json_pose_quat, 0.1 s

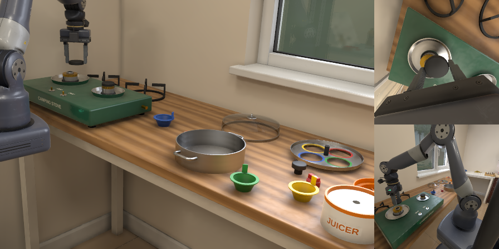R 446 267 1006, 0 -1 -100, 78 -63 0, 59. Base. Camera -388 -1279 1350, 65 69 -33, 74 -67 5
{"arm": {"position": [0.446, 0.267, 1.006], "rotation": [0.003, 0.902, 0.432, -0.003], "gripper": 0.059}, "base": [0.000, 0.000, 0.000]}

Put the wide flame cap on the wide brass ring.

{"arm": {"position": [0.447, 0.269, 1.003], "rotation": [0.001, 0.902, 0.431, -0.001], "gripper": 0.047}}
